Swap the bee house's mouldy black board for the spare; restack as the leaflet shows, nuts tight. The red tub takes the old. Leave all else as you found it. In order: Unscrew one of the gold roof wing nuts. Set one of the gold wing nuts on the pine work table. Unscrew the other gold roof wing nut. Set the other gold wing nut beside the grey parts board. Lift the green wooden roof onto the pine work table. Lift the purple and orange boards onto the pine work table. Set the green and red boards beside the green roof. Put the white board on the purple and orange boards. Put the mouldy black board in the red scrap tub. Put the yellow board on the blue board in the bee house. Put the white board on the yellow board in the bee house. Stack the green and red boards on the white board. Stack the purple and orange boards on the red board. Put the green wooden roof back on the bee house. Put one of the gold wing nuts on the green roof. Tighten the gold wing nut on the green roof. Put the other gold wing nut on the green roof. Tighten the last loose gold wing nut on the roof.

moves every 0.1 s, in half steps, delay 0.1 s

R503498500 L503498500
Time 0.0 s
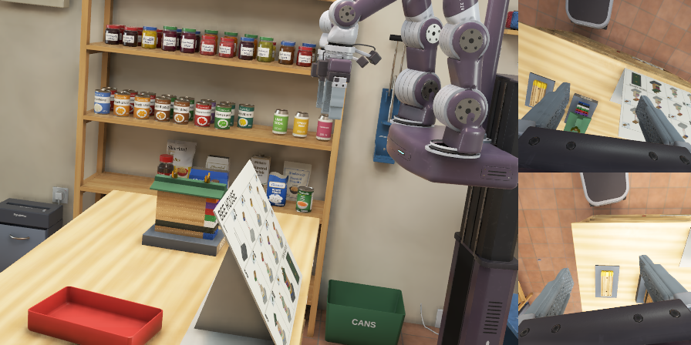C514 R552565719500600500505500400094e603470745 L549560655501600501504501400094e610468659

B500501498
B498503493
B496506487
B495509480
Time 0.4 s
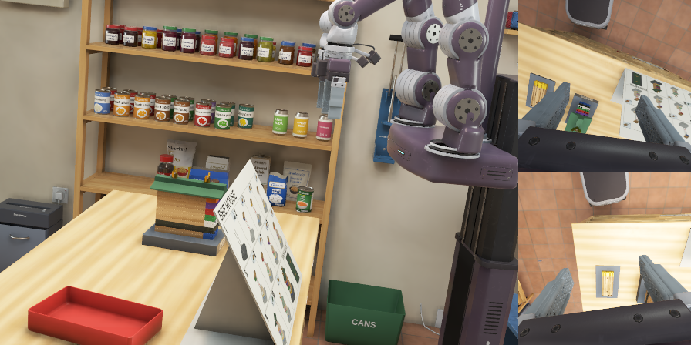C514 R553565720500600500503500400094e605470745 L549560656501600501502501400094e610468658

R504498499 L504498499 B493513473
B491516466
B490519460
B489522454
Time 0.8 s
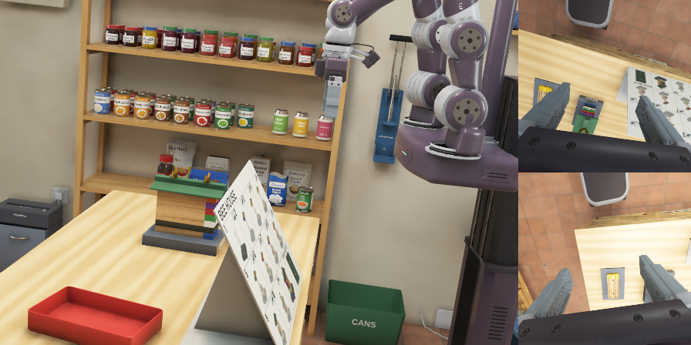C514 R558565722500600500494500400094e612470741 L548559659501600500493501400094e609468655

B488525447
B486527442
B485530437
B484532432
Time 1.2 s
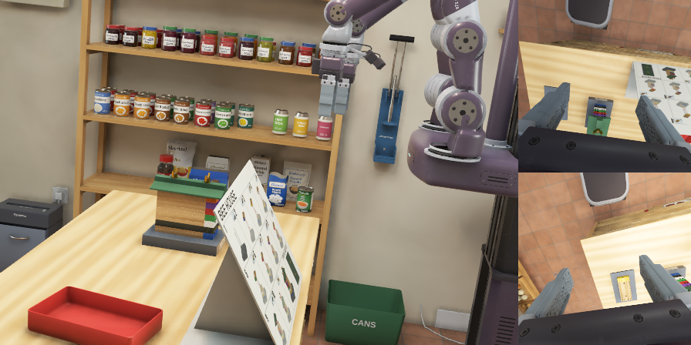C514 R567565724500600500477500403094e623470734 L547559663501600500477500403094e606468650

B483534428
B482536424
B482538421
B481540418
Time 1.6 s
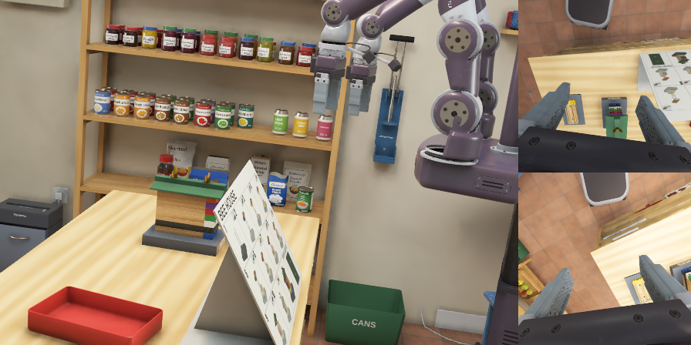C514 R580565724500600500457500410094e637470722 L547559669501600500456500410094e602468643

B481541415
B480541413
B480542412
B480542412
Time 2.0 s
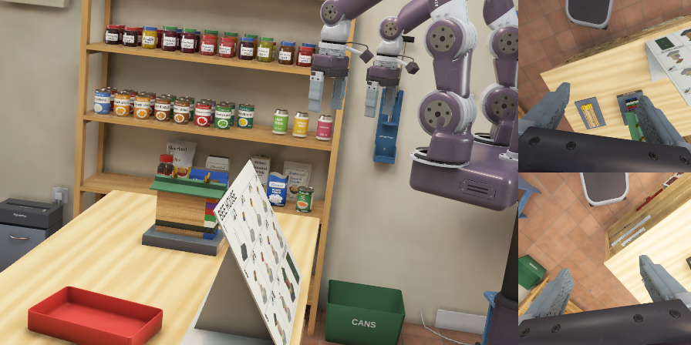C514 R594565720500600500436500424094e649470705 L548559676501600500435501424094e595468637

B480542412
B480542412
B480542413
B481541414
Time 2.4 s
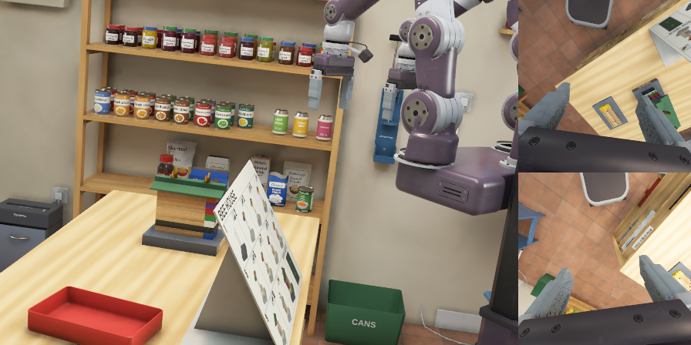C514 R607565714500600500418500442094e656470685 L551559682501600500418501443094e587468633

B481540416
B482539419
B482537423
B483535426
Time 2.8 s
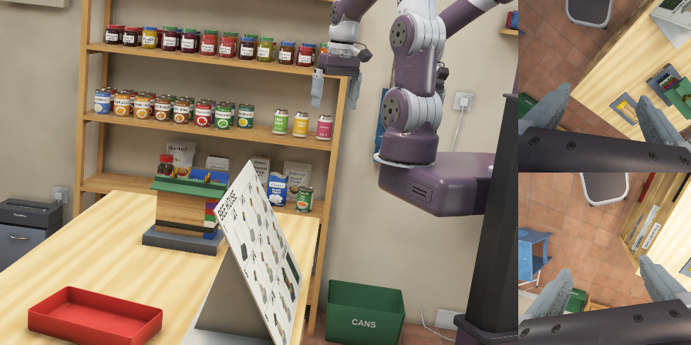C514 R616565705500600500407500463094e657470665 L555559687501600500407501464094e578468631

B483533430
B484531434
B486529439
B487526445
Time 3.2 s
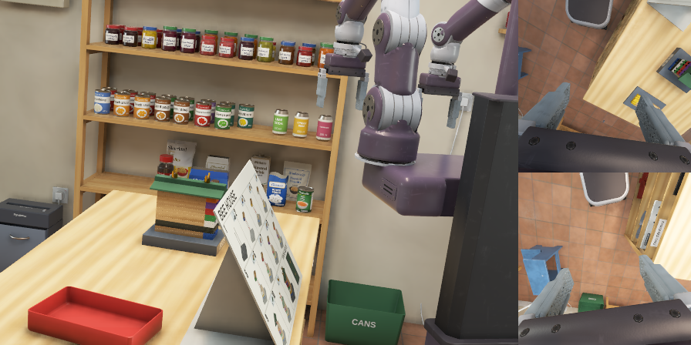C514 R623565696500600500402500482094e656470649 L560559690501600500402501483094e571468631

B488524451
B489521457
B491518462
B492514469
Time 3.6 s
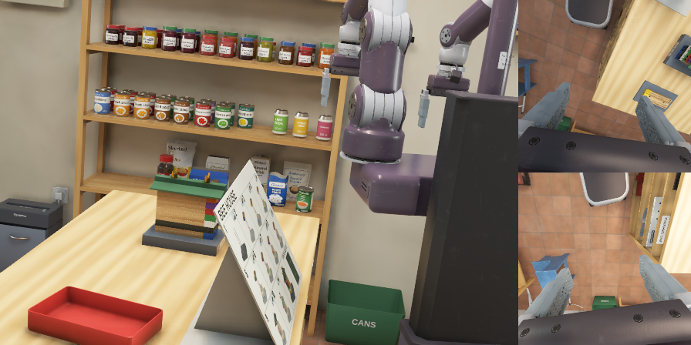C514 R626565690501600500400500495094e652470639 L562559692501600499400501496094e566468632

B494511476
B496508483
B498505489
hold
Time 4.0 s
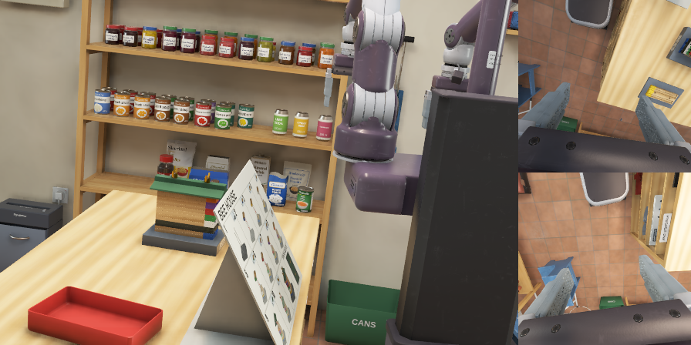C514 R627565687500600500400500500094e651470635 L564559693501600499400501501094e564468632

hold
hold
hold
hold
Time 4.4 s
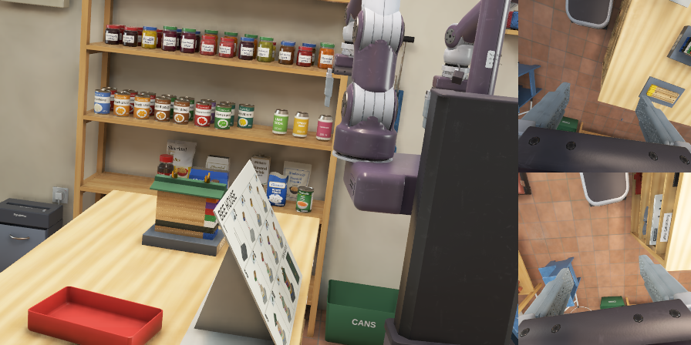C514 R628565687500600500400500501094e651470635 L564559693501600499400501501094e564468632

hold
L483506493500488500466
L465516488500472500500
L443528481500454500500
L425538476500442500500
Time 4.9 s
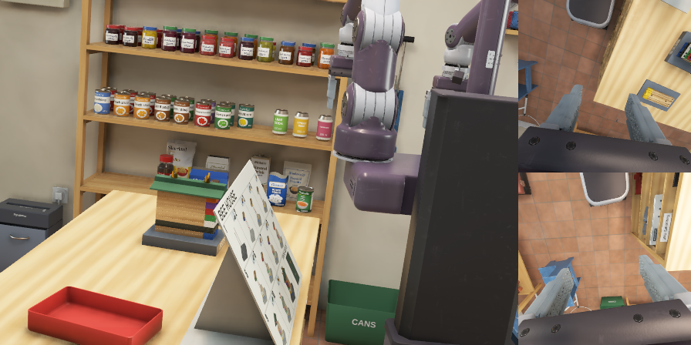C514 R627565687500600500400500501094e651470635 L559562692501600499401501488060e563468633

L414542473501434501500
L408544470500430503500
L408544470500428503500
L407546471500428503500
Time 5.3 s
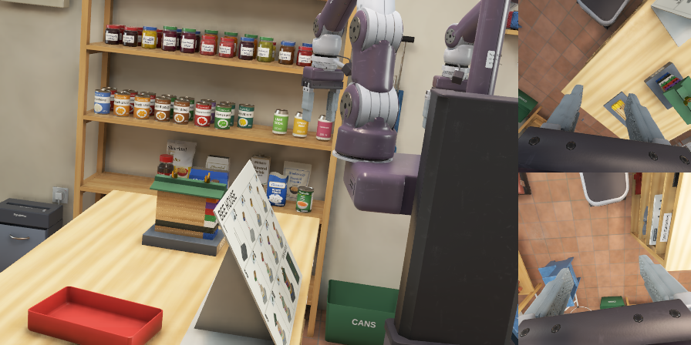C514 R627565687500600500400500501094e651470635 L541571687502600500418501443060e557470636

L408546473500428503500
L408544473500428503500
L407544471500428503500
L407544471500428503500
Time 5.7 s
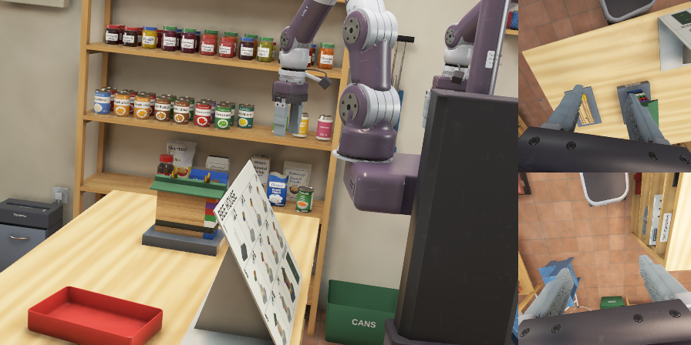C514 R627565687500600500400500501094e651470635 L522581682502600500457501410060e546474642

L407544471500428503500
L407544471500428503500
L408546470500428503500
L409544471500428503500
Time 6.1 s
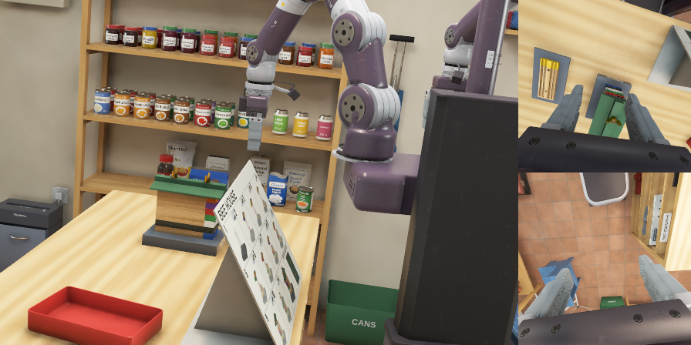C514 R627565687500600500400500501094e651470635 L502591676502600500507500400060e532480645

L412542474500432503500
L419538476498438504500
L439528480498452504500
L461518487500468503500
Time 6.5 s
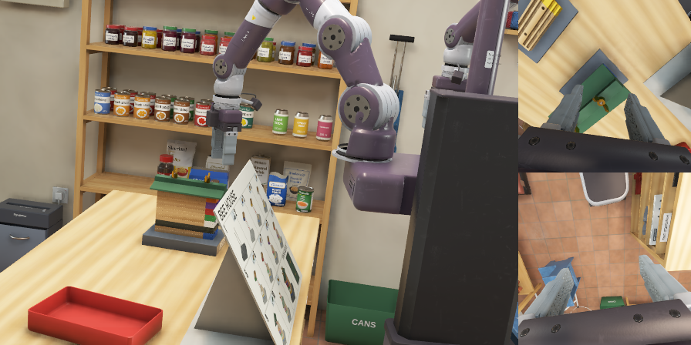C514 R627565687500600500400500501094e651470635 L484600671502600500552499414060e520488646

L481506493500484503500
L494500497
hold
L503498497501500501500
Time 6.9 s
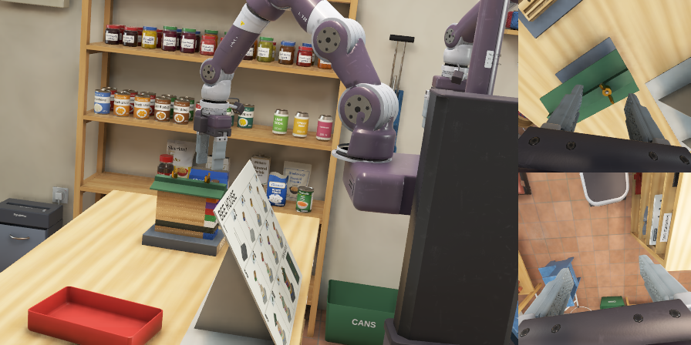C514 R627565687500600500400500501094e651470635 L481601670501600500560499420060e518490646

L501498499
L501498499
hold
hold
L504496499
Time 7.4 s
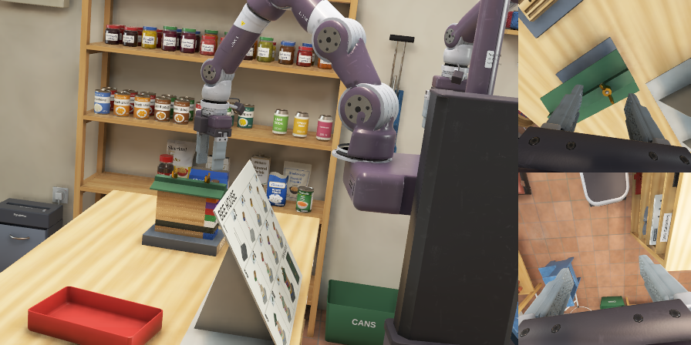C514 R627565687501600500400501501094e651470635 L480601670500600500561500420060e518490646

L506496497
hold
hold
hold
L498500483500500500490
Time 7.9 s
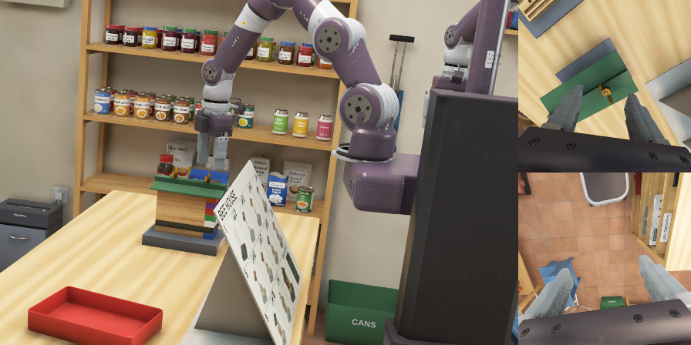C514 R627565687500600500400501501094e651470635 L481601670500600500560500420060e519489646

L497504467
L495506453500498500500
L495508450
L495512459499498501500
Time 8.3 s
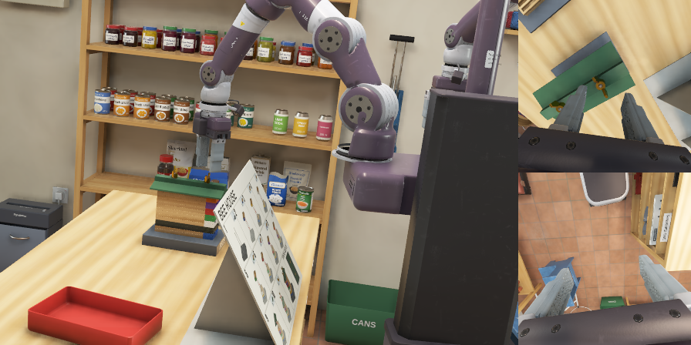C514 R627565687500600500400500501094e651470635 L480603663500600500561500421050e517489642

L497516473
L501520486
L505522493
L523514490
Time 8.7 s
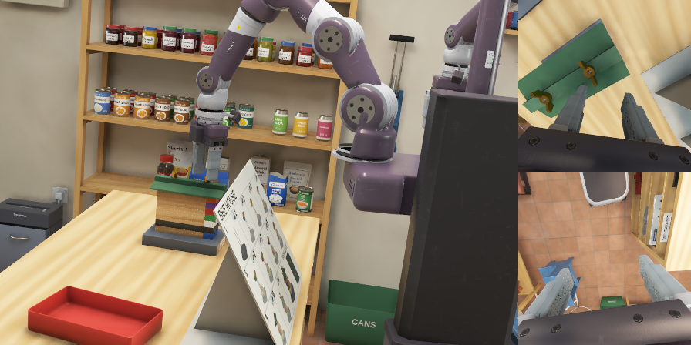C514 R627565687500600500400500501094e651470635 L479607658500600500562500421050e514491641

L543504485
L552496501
L555496523
L543496542
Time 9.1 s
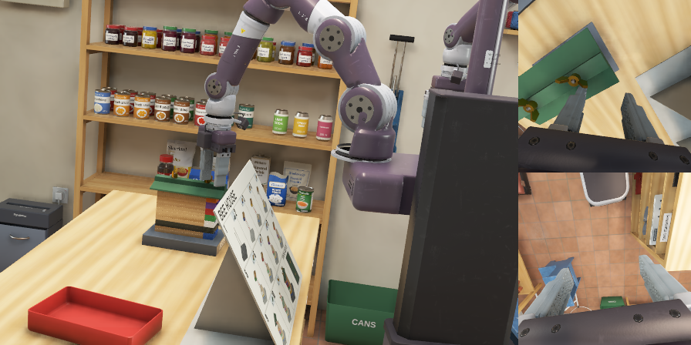C514 R627565687501600500400501501094e651470635 L486608658499600500562500421050e518489642

L521496551
L489498545
L464498532
L450498505
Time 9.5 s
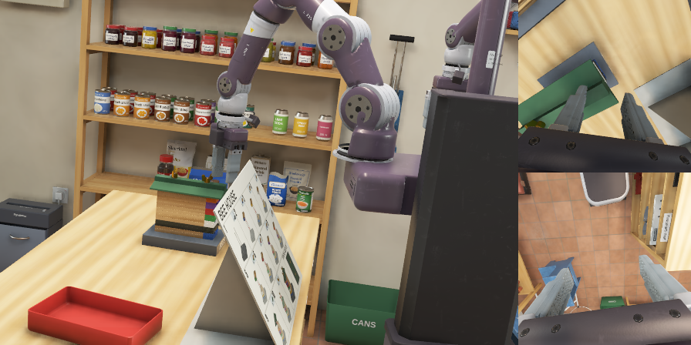C514 R627565687500600500400500500094e651470635 L489608667500600499562499421050e519491647

L449498476
L460498455
L477496448
L508496449
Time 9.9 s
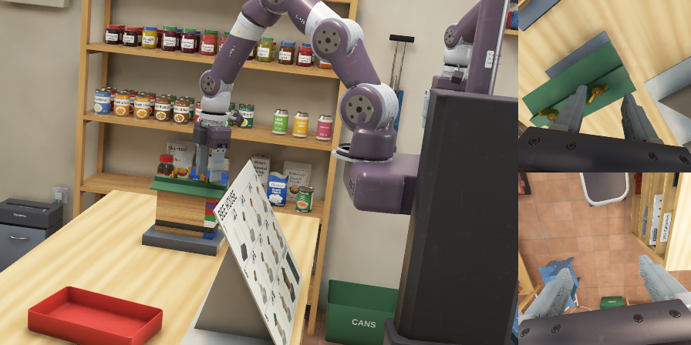C514 R627565687501600500400501501094e651470635 L479608662500600500561499421050e514492643

L535496461
L552498489
L556498517
L549498537
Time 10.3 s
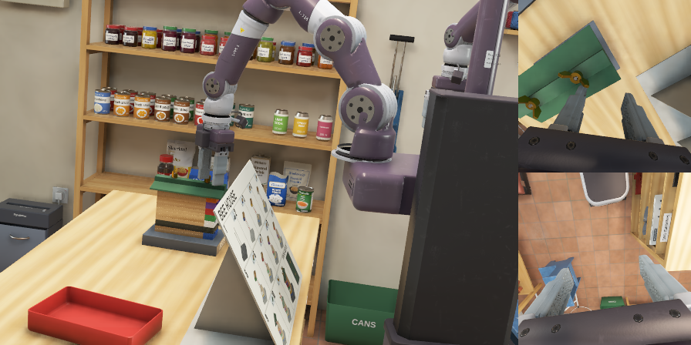C514 R627565687501600500400501501094e651470635 L485607658499600500562500421050e518489642

L536498546
L503498548
L472498541
L454498515
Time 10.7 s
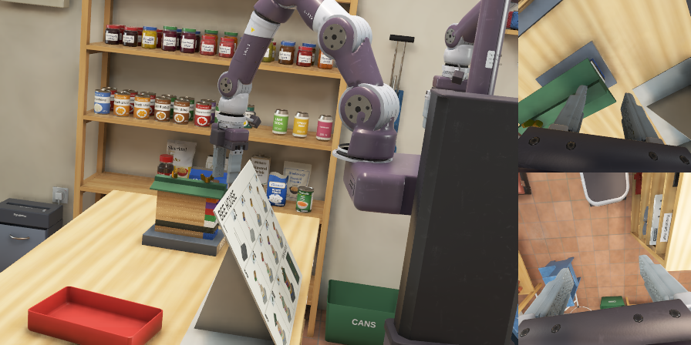C514 R627565687500600500400500501094e651470635 L490607666500600499562499421050e519490647

L448498487
L454496464
L464498451
L496498447
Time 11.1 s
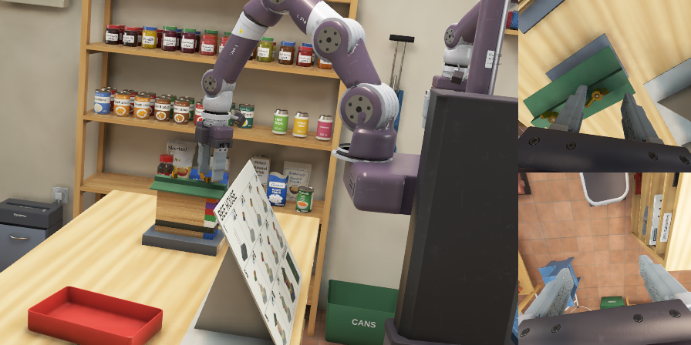C514 R627565687500600500400500501094e651470635 L480607664500600500561499421050e514492643

L527498452
L548496478
L556496506
L554496530
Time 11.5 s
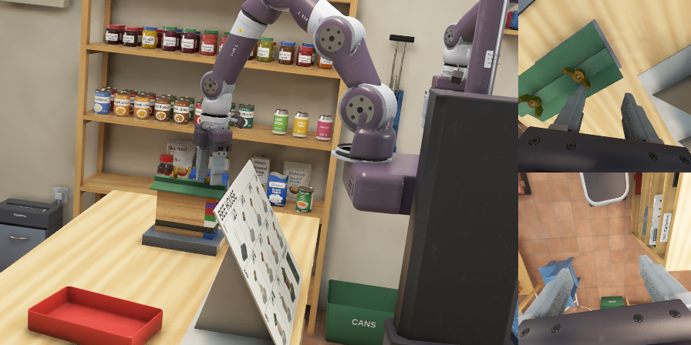C514 R627565687501600500400501501094e651470635 L484607657499600500562500421050e518489641

L545498541
L514498549
L485498546
L461498522
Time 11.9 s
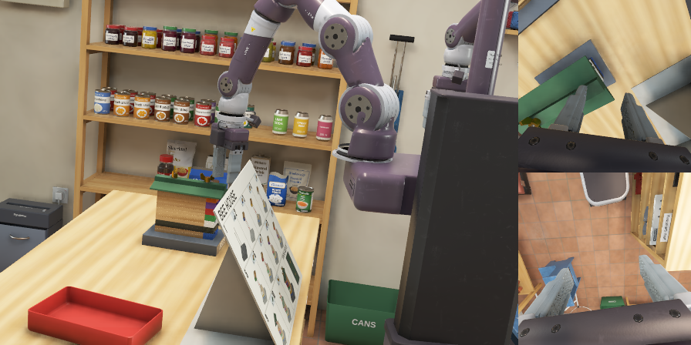C514 R627565687500600500400500501094e651470635 L490607666500600499562499421050e520490647

L449498497
L448498475
L455498459
L483498448
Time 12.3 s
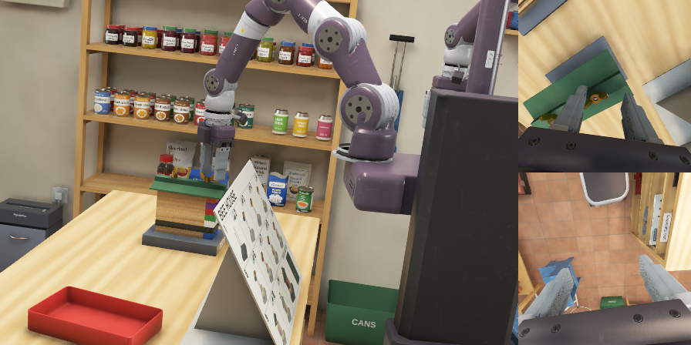C514 R627565687500600500400500501094e651470635 L480607665500600500562499421050e515492644

L514496447
L541496468
L554496494
L557498519
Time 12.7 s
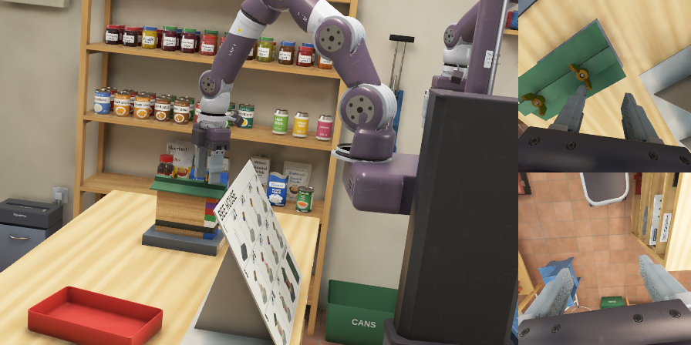C514 R627565687501600500400501501094e651470635 L483607657500600500562500421050e518489641

L551498535
L526498547
L496498549
L469498534
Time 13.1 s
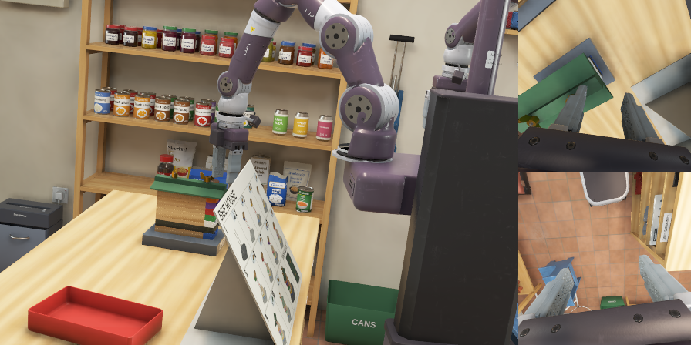C514 R627565687500600500400500501094e651470635 L491607664499600499562500421050e520489646

L453498510
L447498486
L451496466
L474496451
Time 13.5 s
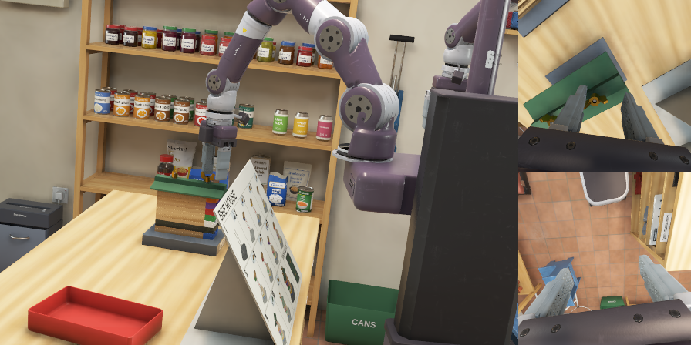C514 R627565687500600500400500501094e651470635 L481607666500600500562499421050e516492644

L503498446
L532498461
L549498480
Re500502500 L556498506e518482511
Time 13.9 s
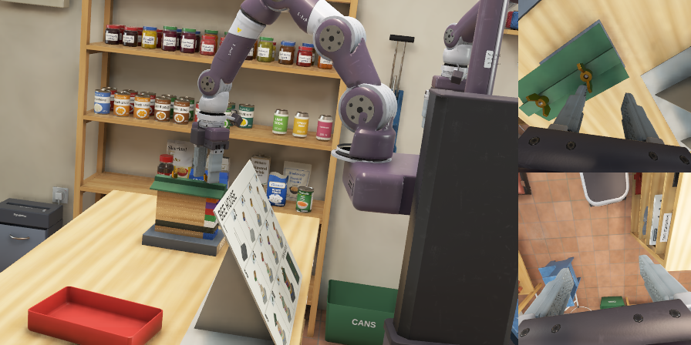C514 R627565687501600500400501501094e651470635 L482607657500600500562500421050e517489640

L551498530
L532500544
L507500550
L480498540
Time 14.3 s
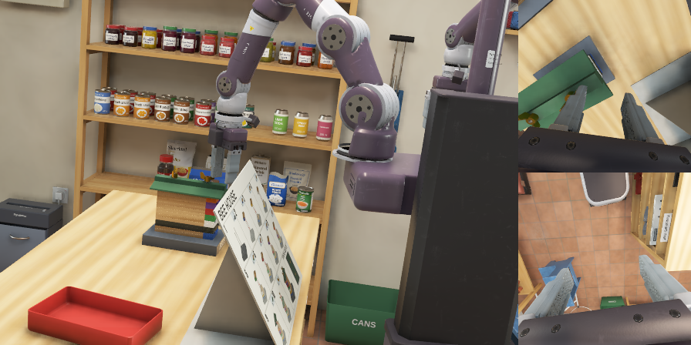C514 R627565687501600500400501501094e651470634 L491607664500600499562500421050e520489646

L462496524
L468500518
L481504517
L481506503
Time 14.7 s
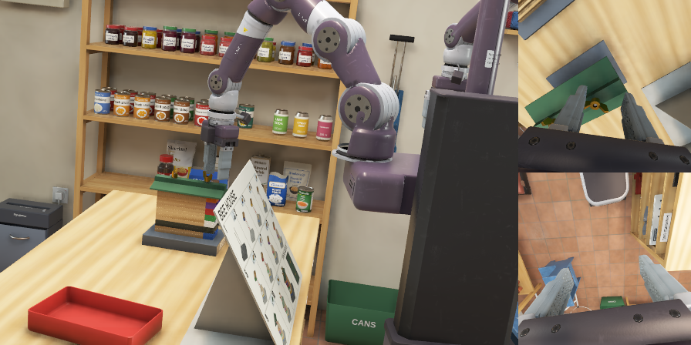C514 R627565687501600500400501501094e651470634 L484607670500600499562499421050e517492648

L477508486
L484506482
L493502490
hold
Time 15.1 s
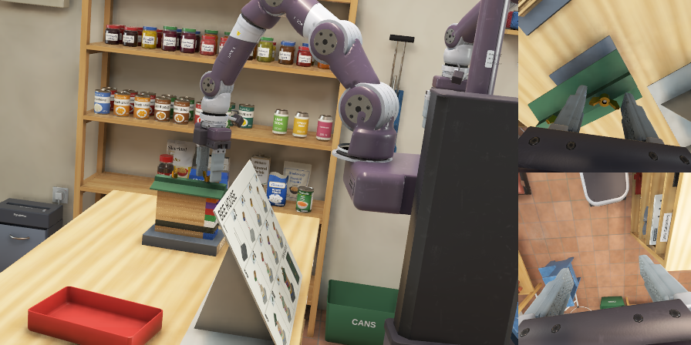C514 R627565687500600500400500501094e651470634 L480609668500600500562500421050e514494647

hold
L504496499500500500480
hold
hold
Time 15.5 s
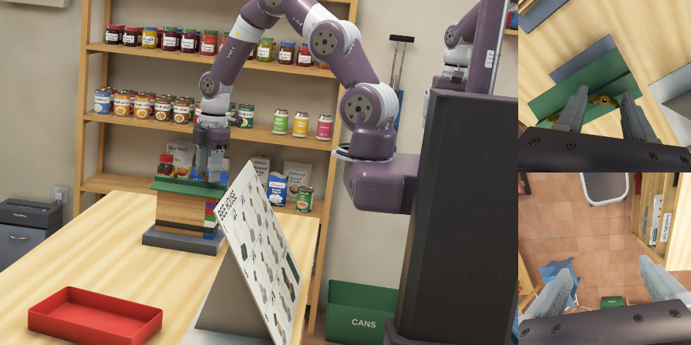C514 R627565687500600500400500501094e651470634 L480609668500600500562500421039e515494647

L501498499501500501500
L503496500
L504492499
hold
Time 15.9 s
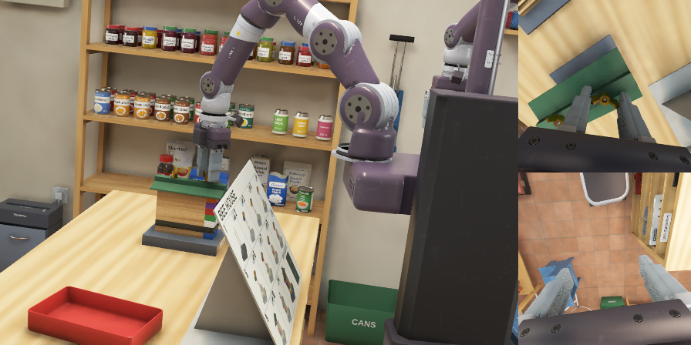C514 R627565687501600500400501501094e651470634 L480609668499600500562500421039e515493647

hold
L501498499
hold
L501496499
L504480499
L507462502
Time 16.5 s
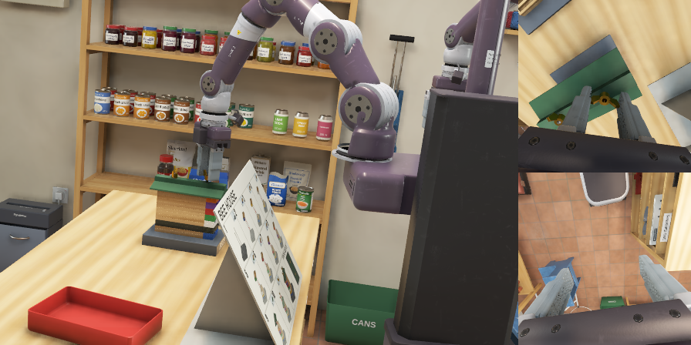C514 R627565687501600500400501501094e651470634 L480608668500600500562500421039e516492647

L521460511
L536470522
L555482537
L572494550
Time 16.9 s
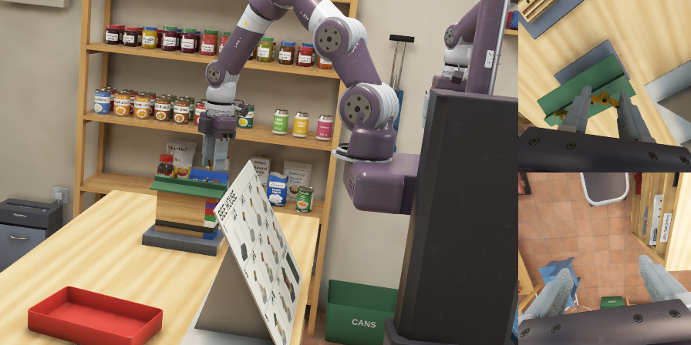C514 R627565687501600500400501501094e651470634 L485601672499600500562500421039e522488648

L590502561
L600508569
L600524569
L596542564
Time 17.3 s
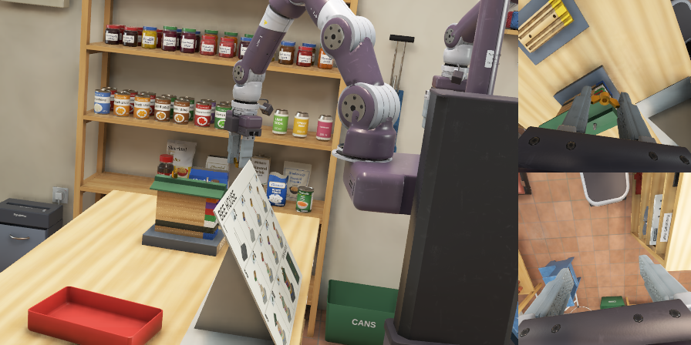C514 R627565687501600500400501501094e651470634 L503602685499600499562500421039e532487657

L589564560
L583576560503500497500
L582584558
L582584558
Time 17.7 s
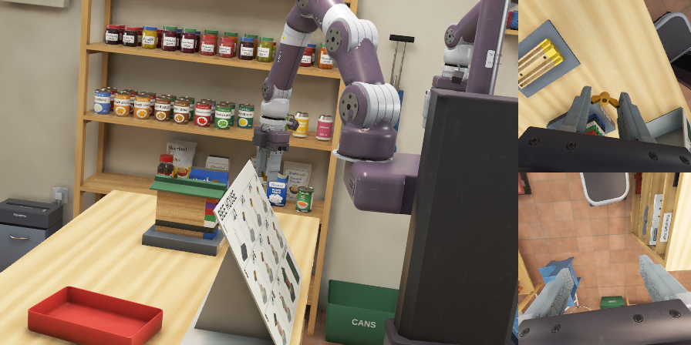C514 R627565687501600500400501501094e651470634 L521616698500600499562499421039e538498672

L578580551
L567574545
L549578531
L532584520
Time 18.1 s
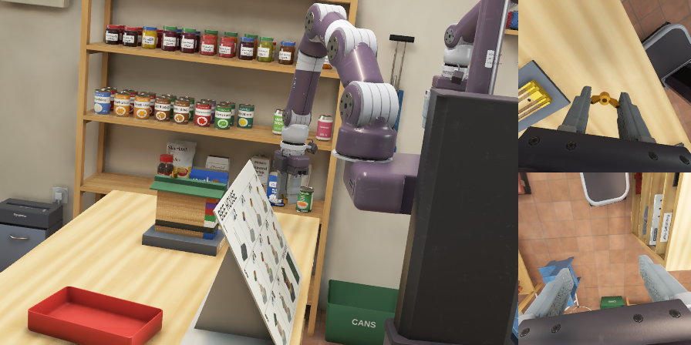C514 R627565687501600500400501501094e651470634 L536633708499600499562499421039e545512684

L515580508
L506570503
L500550500
L500532497
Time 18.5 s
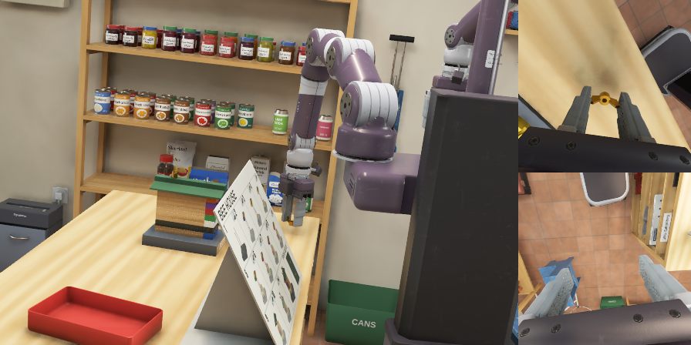C514 R627565687500600500400500501094e651470634 L539649710500600499562499421039e545525689

L500514497
hold
hold
hold
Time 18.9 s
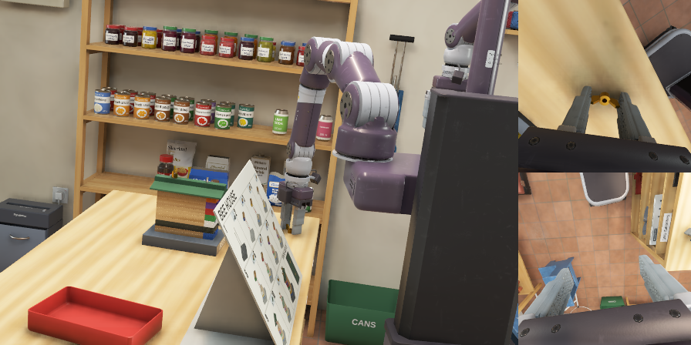C514 R627565687500600500400500501094e651470634 L539651710500600500562500421039e544527689

L501502499500500500522
hold
hold
hold
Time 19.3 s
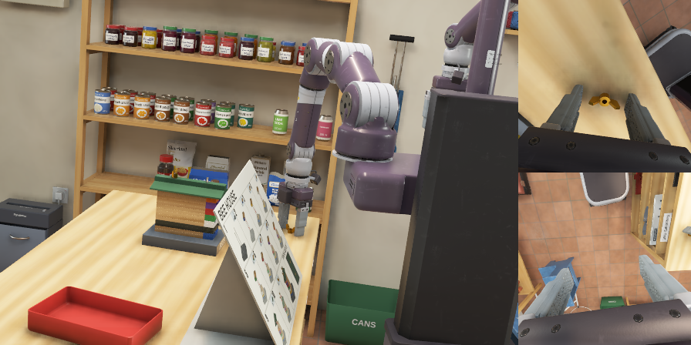C514 R627565687500600500400500501094e651470634 L539652710500600500562500421061e545527689

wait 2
L500494497
L500478497
L500458497
L500434497
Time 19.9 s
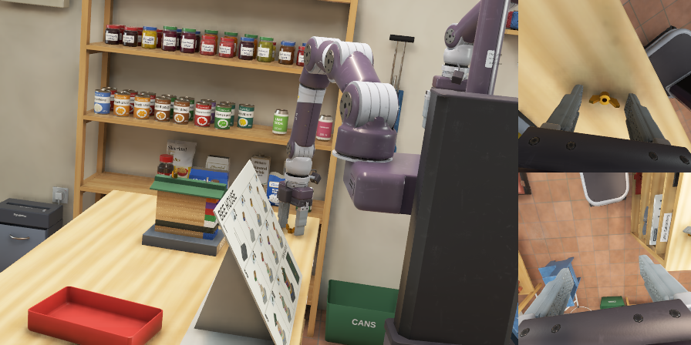C514 R627565687500600500400500501094e651470634 L539649710500600500562500421061e545523688

L493418493
L478414485
L460418477
L441418470
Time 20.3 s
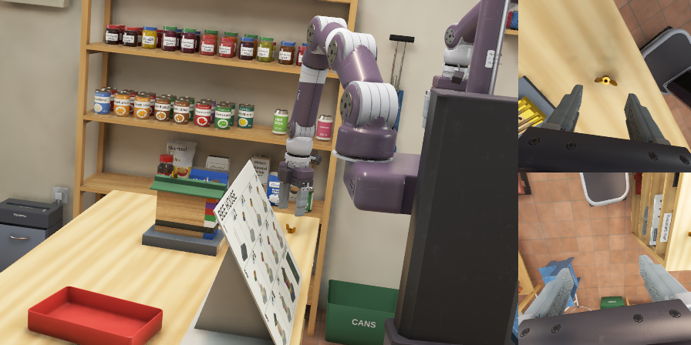C514 R627565687500600500400500501094e651470634 L535633708500600501562501421061e543509681

L427416464
L420412459
L417410456
L417416456
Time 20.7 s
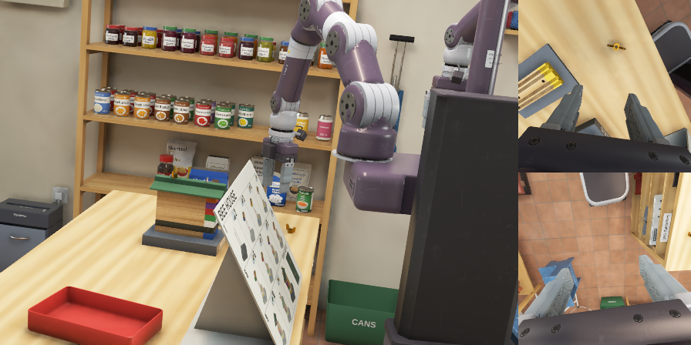C514 R627565687500600499400500501094e651470634 L520616701500600501562500421061e535495668

L417424456
L410442451
L401462450
L392484446
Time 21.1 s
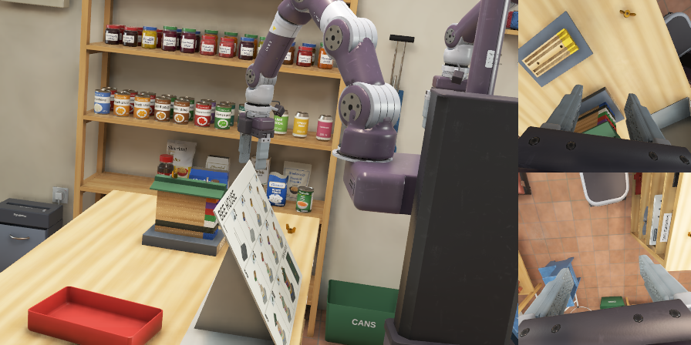C514 R627565687500600500400500501094e651470635 L502602692501600501562500421061e528489657

L388496442
L387500440
L387500440497500503500
L394500445
